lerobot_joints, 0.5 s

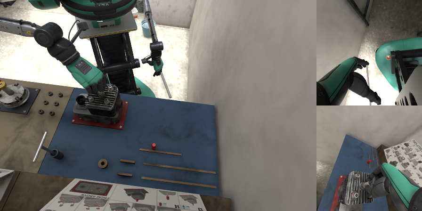R joints 117 61 -113 132 74 -49 38, 410 -93 989, -1 0 -100, 76 65 -1, 0, tips 13 36 124, 16 57 126, 6 44 64, -10 41 57, -22 40 52. L joints -49 4 0 124 0 -75 34, 74 213 636, -60 -27 -76, -63 -43 65, 96, tips 15 12 123, 21 -106 124, 4 -106 125, -13 -107 122, -28 -104 102. Torso joints 269. Base. Camera 811 -30 1522, -44 20 -87, 31 95 6
{"right_j1.pos": 116.8, "right_j2.pos": 60.7, "right_j3.pos": -112.7, "right_j4.pos": 131.9, "right_j5.pos": 73.6, "right_j6.pos": -49.2, "right_j7.pos": 37.8, "right_grip.pos": 0, "right_thumb_x.pos": 13.1, "right_thumb_y.pos": 35.9, "right_thumb_z.pos": 123.7, "right_index_x.pos": 16.4, "right_index_y.pos": 57.1, "right_index_z.pos": 125.8, "right_middle_x.pos": 6.3, "right_middle_y.pos": 43.8, "right_middle_z.pos": 64.5, "right_ring_x.pos": -9.7, "right_ring_y.pos": 41.3, "right_ring_z.pos": 57.0, "right_little_x.pos": -21.6, "right_little_y.pos": 40.5, "right_little_z.pos": 51.9, "left_j1.pos": -48.6, "left_j2.pos": 4.5, "left_j3.pos": 0.1, "left_j4.pos": 123.8, "left_j5.pos": 0.4, "left_j6.pos": -75.3, "left_j7.pos": 33.8, "left_grip.pos": 100, "left_thumb_x.pos": 15.1, "left_thumb_y.pos": 12.0, "left_thumb_z.pos": 123.1, "left_index_x.pos": 21.1, "left_index_y.pos": -105.7, "left_index_z.pos": 124.2, "left_middle_x.pos": 4.0, "left_middle_y.pos": -106.2, "left_middle_z.pos": 125.3, "left_ring_x.pos": -12.6, "left_ring_y.pos": -106.9, "left_ring_z.pos": 121.5, "left_little_x.pos": -28.1, "left_little_y.pos": -104.4, "left_little_z.pos": 102.2, "t1.pos": 269.4, "forward.pos": 0.0, "left.pos": 0.0, "turn_left.pos": 0.0}

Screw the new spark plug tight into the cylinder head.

{"right_j1.pos": 115.9, "right_j2.pos": 41.2, "right_j3.pos": -109.2, "right_j4.pos": 132.3, "right_j5.pos": 62.9, "right_j6.pos": -88.1, "right_j7.pos": 110.9, "right_grip.pos": 0, "right_thumb_x.pos": 18.1, "right_thumb_y.pos": 44.0, "right_thumb_z.pos": 121.7, "right_index_x.pos": 18.0, "right_index_y.pos": 45.5, "right_index_z.pos": 121.7, "right_middle_x.pos": 6.3, "right_middle_y.pos": 44.8, "right_middle_z.pos": 63.1, "right_ring_x.pos": -10.7, "right_ring_y.pos": 42.4, "right_ring_z.pos": 55.9, "right_little_x.pos": -21.7, "right_little_y.pos": 41.6, "right_little_z.pos": 50.6, "left_j1.pos": -48.8, "left_j2.pos": 4.5, "left_j3.pos": 0.1, "left_j4.pos": 124.0, "left_j5.pos": 0.4, "left_j6.pos": -75.2, "left_j7.pos": 33.8, "left_grip.pos": 100, "left_thumb_x.pos": 15.1, "left_thumb_y.pos": 12.0, "left_thumb_z.pos": 123.1, "left_index_x.pos": 21.1, "left_index_y.pos": -105.7, "left_index_z.pos": 124.2, "left_middle_x.pos": 4.0, "left_middle_y.pos": -106.2, "left_middle_z.pos": 125.3, "left_ring_x.pos": -12.6, "left_ring_y.pos": -106.9, "left_ring_z.pos": 121.5, "left_little_x.pos": -28.1, "left_little_y.pos": -104.4, "left_little_z.pos": 102.2, "t1.pos": 268.6, "forward.pos": 0.0, "left.pos": -0.1, "turn_left.pos": 0.0}
